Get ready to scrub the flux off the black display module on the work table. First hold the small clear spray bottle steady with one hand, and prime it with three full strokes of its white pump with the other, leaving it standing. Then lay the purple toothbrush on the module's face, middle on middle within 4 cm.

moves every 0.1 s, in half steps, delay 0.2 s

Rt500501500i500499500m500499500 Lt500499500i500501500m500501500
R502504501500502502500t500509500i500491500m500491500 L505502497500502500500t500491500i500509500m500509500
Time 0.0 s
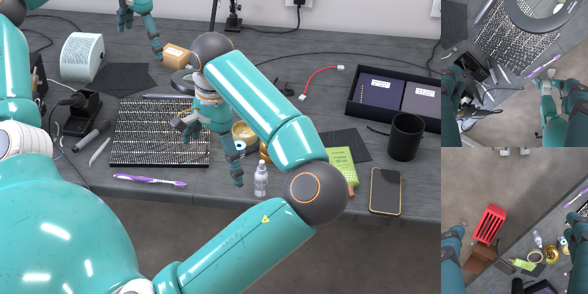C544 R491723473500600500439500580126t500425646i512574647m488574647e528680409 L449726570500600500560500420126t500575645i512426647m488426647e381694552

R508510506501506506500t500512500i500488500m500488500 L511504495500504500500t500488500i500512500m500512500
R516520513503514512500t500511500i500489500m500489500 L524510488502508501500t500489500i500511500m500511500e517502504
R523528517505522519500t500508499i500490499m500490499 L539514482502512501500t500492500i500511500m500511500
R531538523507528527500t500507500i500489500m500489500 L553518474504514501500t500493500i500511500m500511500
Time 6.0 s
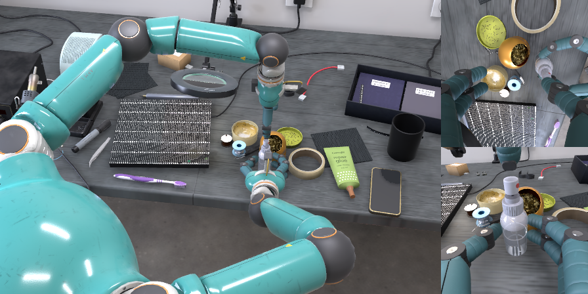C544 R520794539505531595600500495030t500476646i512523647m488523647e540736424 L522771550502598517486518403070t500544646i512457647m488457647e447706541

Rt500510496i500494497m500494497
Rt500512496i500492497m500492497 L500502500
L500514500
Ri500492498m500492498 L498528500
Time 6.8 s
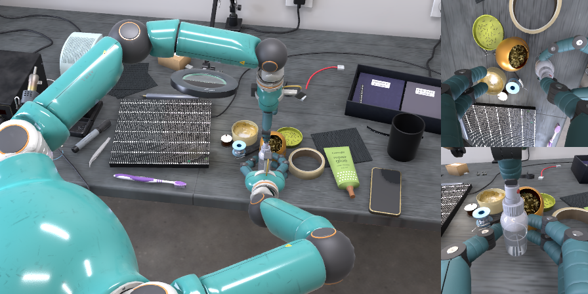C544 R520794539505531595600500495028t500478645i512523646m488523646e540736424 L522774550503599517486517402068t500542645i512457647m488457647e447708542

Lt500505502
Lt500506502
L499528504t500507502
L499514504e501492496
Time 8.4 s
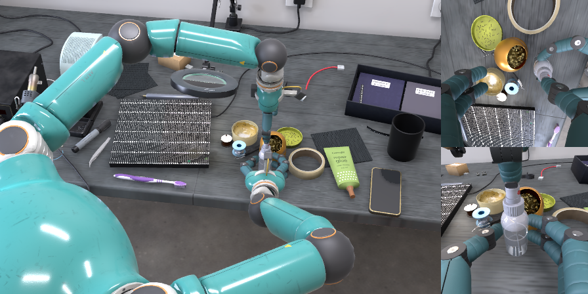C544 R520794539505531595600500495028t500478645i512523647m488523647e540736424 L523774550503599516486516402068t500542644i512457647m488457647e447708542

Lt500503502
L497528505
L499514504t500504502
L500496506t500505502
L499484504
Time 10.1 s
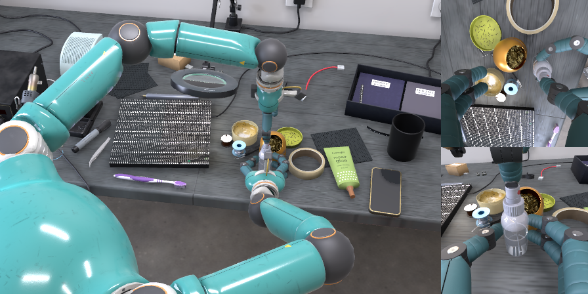C544 R520794539505531595600500495028t500478645i512523647m488523647e540736424 L523775550503599515486515402067t500541644i512457647m488457647e447708542

L498522507t500488502i500512500m500512500
L497512505t500488501
L495494505t500488501i500512500m500512500
L489476505t500488500i500512500m500512500
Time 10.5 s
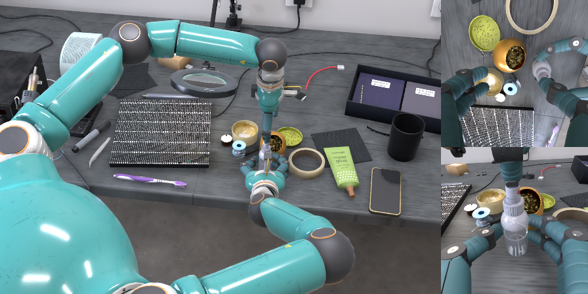C544 R520794539505531595600500495028t500478645i512523647m488523647e540736424 L523775549503599514486514402061t500539645i512461647m488461647e447708542

L470472495502500500500t500490501i500512500m500512500
L448470482498502500500t500497499i500503499m500503499e448462521
L423482474496504501500t500493498i500505498m500505498
L410494469494504501500t500498500i500501500m500501500
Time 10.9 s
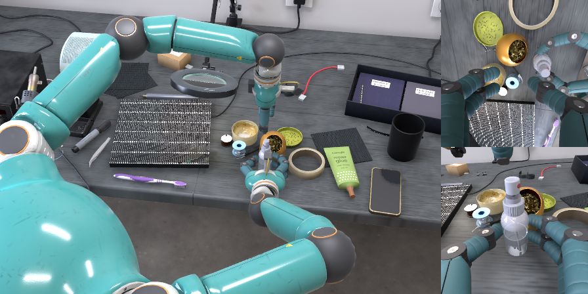C544 R520794540505531595600500495028t500478645i512523647m488523647e540736424 L519770549502599516486516402032t500524646i512475647m488475647e443705543

L408510470492502502500t500495500i500504500m500504500
L414522470492502502500t500494498i500506499m500506499
L421534473492504502500t500500501i500502500m500502500
L425540474492504502500t500499500
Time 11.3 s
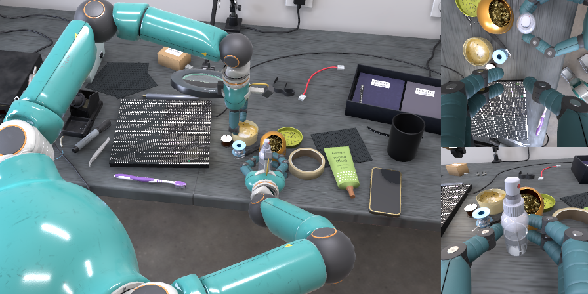C544 R520794539505531595600500495028t500478645i512523647m488523647e540736424 L501769543502599512483512402024t500520645i512479646m488479646e427700551

L426542475493502504500t500504501i500499501m500499501e447508518
L426542475493502504500e448504513
L426542475494504501500
L428542475494504501500
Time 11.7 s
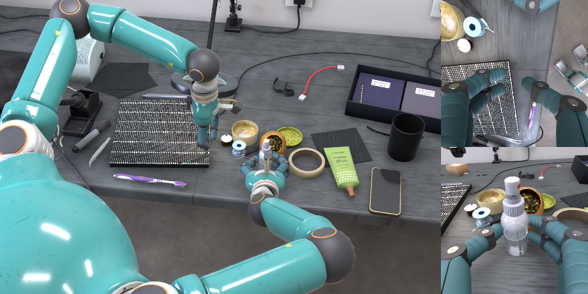C544 R520794539505531595600500495028t500478645i512523647m488523647e540736424 L484777537501600507481507402020t500518645i512481646m488481646e413702556

L430540476492502502500
L434538477494502501500
L450528484496502501500
L470518489496502501500
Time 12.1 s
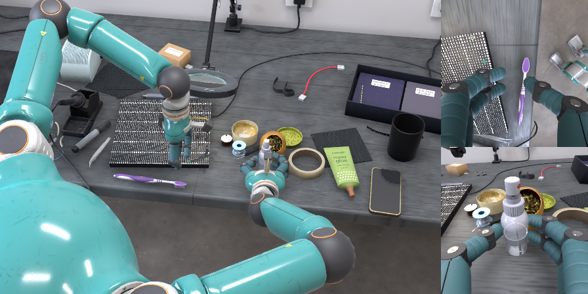C544 R520794539505531595600500495028t500478645i512523647m488523647e540736424 L468786531501600502479503402022t500520645i512481646m488481646e402705558

L486508495
L496502499
hold
hold
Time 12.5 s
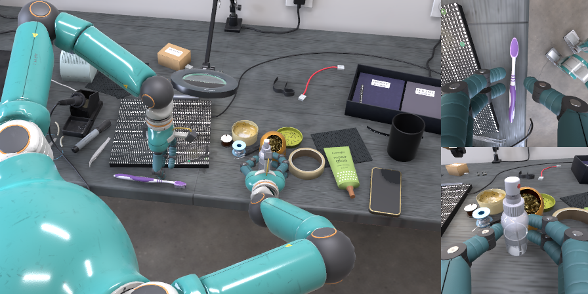C544 R520794539505531595600500495028t500478645i512523647m488523647e540736424 L460790529500600500477500403022t500520645i512481646m488481646e396707559

Rt500505499i500495499m500495499 L500506500
Rt500501500i500499500m500499500 L500514502t500496499i500503499m500503499
Rt500498500i500502500m500502500 L500522502t500500501i500501500m500501500
Rt500497500i500503500m500503500 L503528503t500497499i500503499m500503499
R500500498t500497500i500504500m500504500 L503530503t500499501i500501501m500501501e515502500
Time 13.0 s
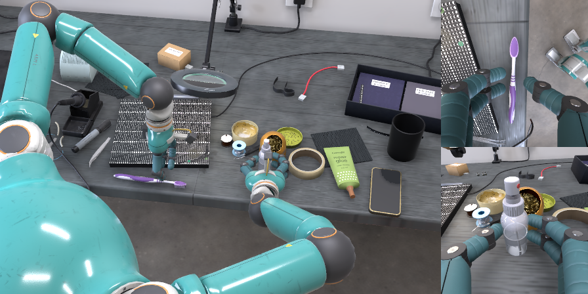C544 R520794539505531595600500495029t500477646i512523647m488523647e540736424 L460792529500600500477500403021t500520645i512481646m488481646e396707559

R500498492t500492500i500507500m500508500 L500526502t500498499i500501500m500501500e514502499
R500492475t500484500i500515500m500515500 L500518500t500500501i500500501m500500501e506504500
R497486457t500485500 L500514500e503510503
R495476441 L500512500e506506500
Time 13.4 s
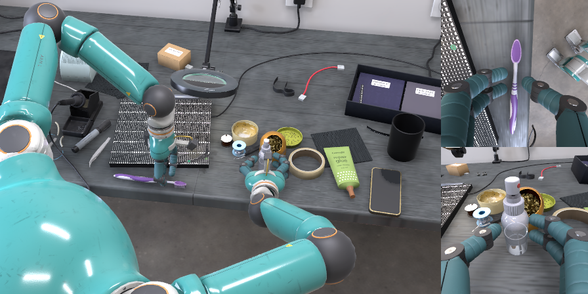C544 R520793539505531595600500495038t500473646i512528647m488528647e540736423 L460798529500600500477500403017t500518645i512483646m488483646e399709559

R494470429 L500512500e504504501
R496464427 L500510500
R496456435 L500510500
R495466450 L500510500
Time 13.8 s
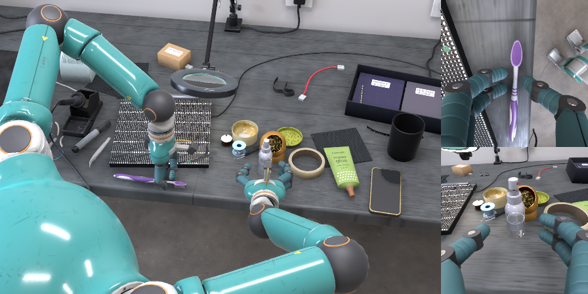C544 R519789526505531595600500495064t500459646i512540647m488540647e544730414 L460801529500600500477500403018t500518646i512483647m488483647e400710560

R498476469 L500512500
R501488487
hold
hold
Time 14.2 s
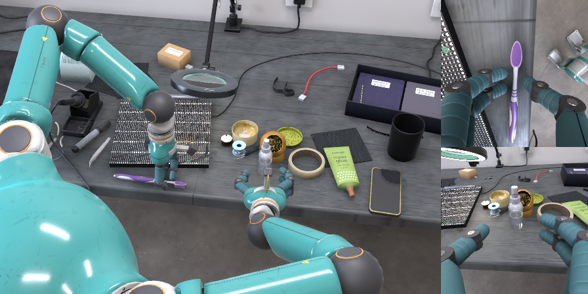C544 R518781515505531595600500495065t500458646i512540647m488541647e547723404 L460801529500600500477500403018t500518645i512483647m488483647e400710560

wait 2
Li500500499
hold
R502502501
hold
Li500500501m500501500
R500500502
Lt500496501i500503501m500505500
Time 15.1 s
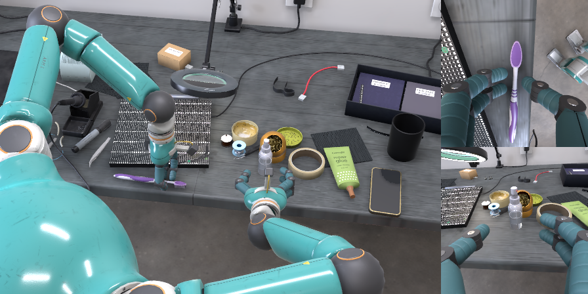C544 R519781515505531595600500495065t500458646i512540647m488541647e547723403 L460801529500600500477500403018t500518645i512483646m488483647e400710560

L498508500t500495500i500505500
L498506500m500505500
L501506504t500494500i500506500m500505500
Li500505500m500505500
Lt500495500i500505500m500505500
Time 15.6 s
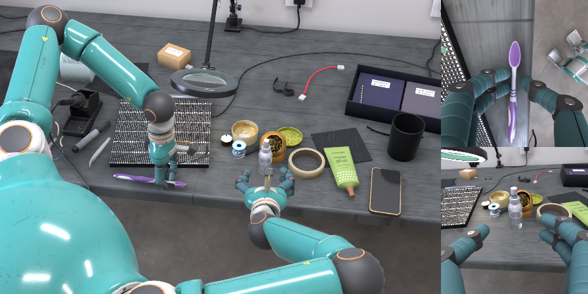C544 R519781515505531595600500495065t500458646i512540647m488541647e547723403 L460801529500600500477500403010t500515646i512487647m488488647e400710560

L499506502t500494500i500506500m500505500
L499506502t500498499i500501499m500501499
Lt500493497i500504498m500504498
Lt500489494i500507496m500508496
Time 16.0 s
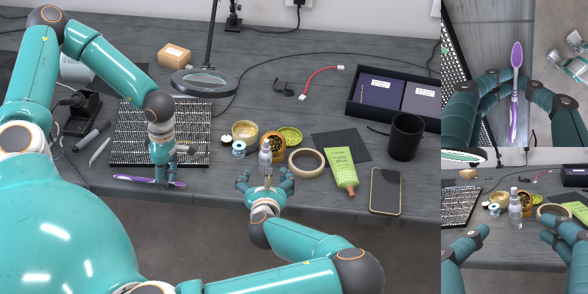C544 R519780515505531595600500495065t500458646i512540647m488541647e547723403 L460801529500600499477500403004t500512646i512491647m488491647e400710560

L499504502t500486494i500510496m500510496
L499498502
L499490502
L499478502t500488495
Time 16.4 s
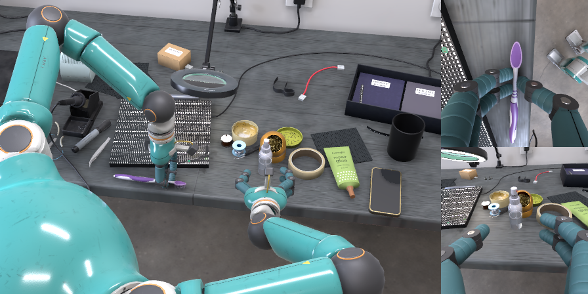C544 R519781515505531595600500495065t500458646i512540647m488541647e547723403 L460801529500600500477500403001t500510645i512492646m488492646e400710560

L500468506
L500462516
L498464523
L498478515
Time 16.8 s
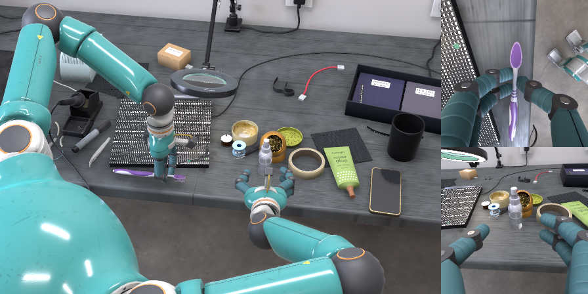C544 R519781515505531595600500495065t500458646i512540647m488541647e547723403 L460796530500600500477500403001t500510645i512492647m488492647e397709559

hold
hold
hold
L498500509502506500500
L496498517503516497500
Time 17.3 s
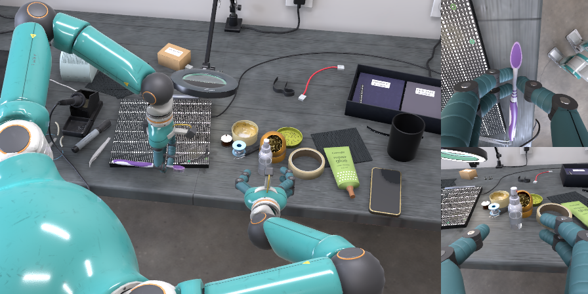C544 R519781515505531595600500495065t500458646i512540647m488541647e547723403 L460792533500600500477500403001t500510645i512492647m488492647e394708559

L493498531507530494500
L490496542508542492500
L489494548510550491500
L488494550512552491500
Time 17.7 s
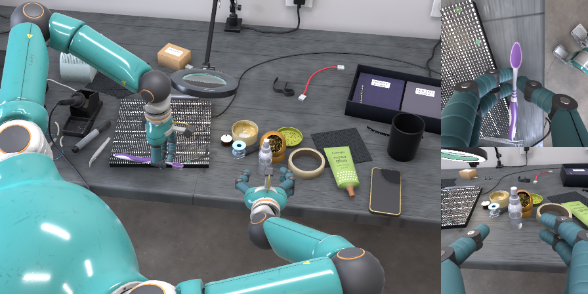C544 R519781515505531595600500495065t500458646i512540647m488541647e547723403 L459791537503600503465504406001t500510645i512492647m488492647e391708559

L486494551512552491500
L488496550510552491500
L489496552510552491500
L490500550512550491500
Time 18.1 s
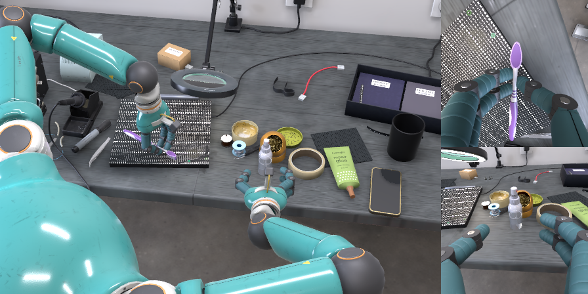C544 R519781515505531595600500495065t500458646i512540647m488541647e547723403 L457790548512599508433514427001t500510645i512492647m488492647e379710558

L497510544510544491500
L505520538508538492500
L509528529505528495500
L509528518503518497500
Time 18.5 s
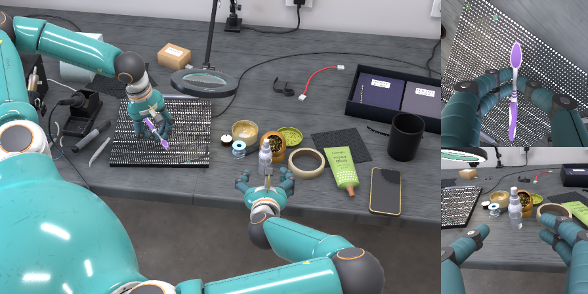C544 R519781515505531595600500495065t500458646i512540647m488541647e547723403 L455791559522597509413524457001t500510645i512492647m488492647e371711555

L506520509
L503510503502502500500
L502504501
hold
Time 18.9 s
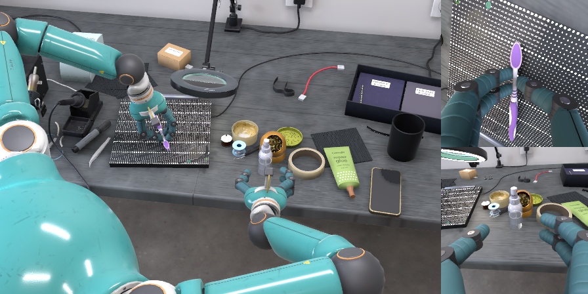C544 R519781515505531595600500495065t500458646i512540647m488541647e547723403 L457796563526596508408528471001t500510645i512492647m488492647e372712556

hold
hold
Lt500494498i500505498m500505498
L500500498502500501500t500499500i500501500m500501500e504492499
Lt500501500i500498500m500498500
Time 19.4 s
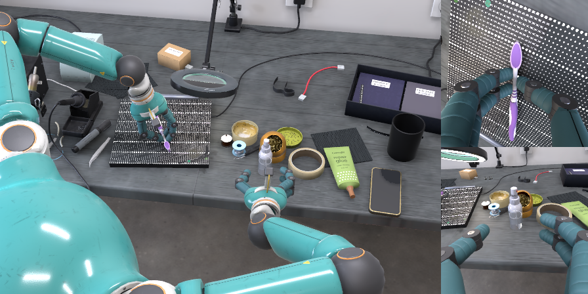C544 R519781515505531595600500495065t500458646i512540647m488541647e547723403 L457797564527596509408528471001t500510645i512492647m488492647e372712556

L500498500t500503500i500497500m500497500
L496494501t500504499i500496499m500496499
L493484498t500508500i500492500m500492500
L487470489t500515500i500485500m500485500
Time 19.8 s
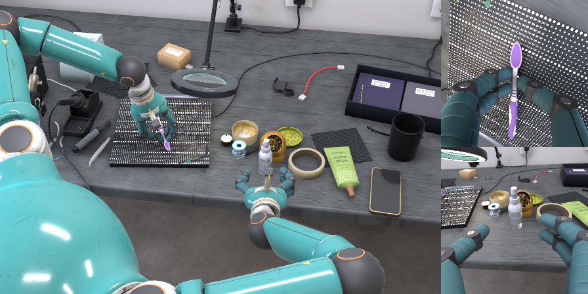C544 R519781515505531595600500495065t500458646i512540647m488541647e547723403 L457796563526596510408528472005t500512646i512490647m488490647e373711556

L476458479t500519500i500480500m500480500
L460448465
L448444451
L445444444
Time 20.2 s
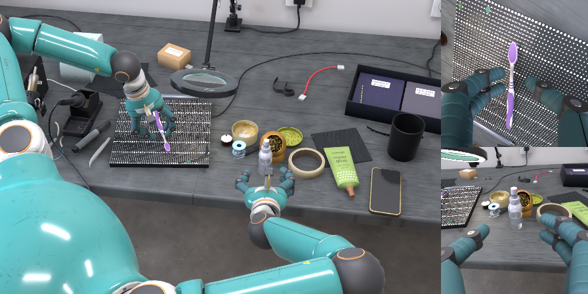C544 R519781515505531595600500495065t500458646i512540647m488541647e547723403 L455792562526596510408528472025t500522646i512480647m488480647e368711554

L445450446
L459462459498500500500
L475476473
L488490486
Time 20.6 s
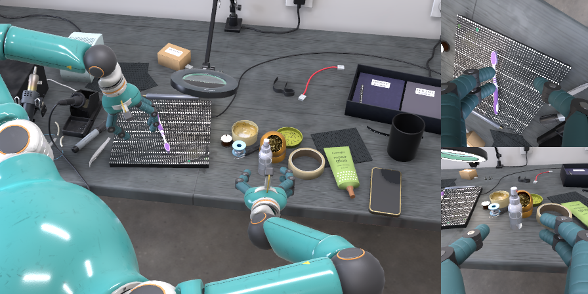C544 R519781515505531595600500495065t500458646i512540647m488541647e547723403 L442778550526596510408528472049t500534645i512467646m488467647e353712546

hold
L500500500
hold
hold
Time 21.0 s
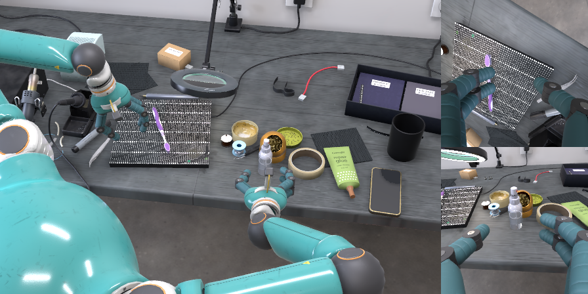C544 R519781515505531595600500495065t500458646i512540647m488541647e547723403 L439775546526596509408528472050t500534645i512467646m488467647e349713544

hold
hold
hold
hold
